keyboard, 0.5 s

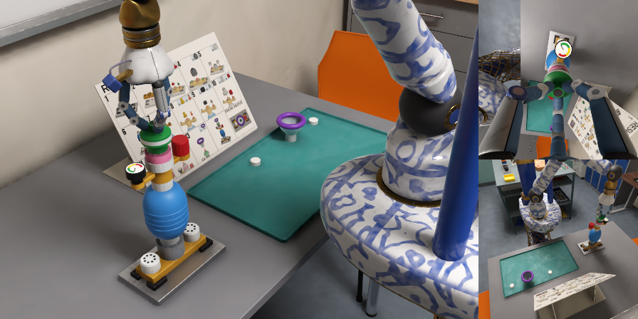R -168 487 866, 0 100 0, -54 0 84, 16, tips 0 -16 146, 13 8 146, -14 8 146. Base. Camera 833, -2 55 83, 100 3 0

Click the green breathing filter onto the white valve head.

> d1 f9 x15
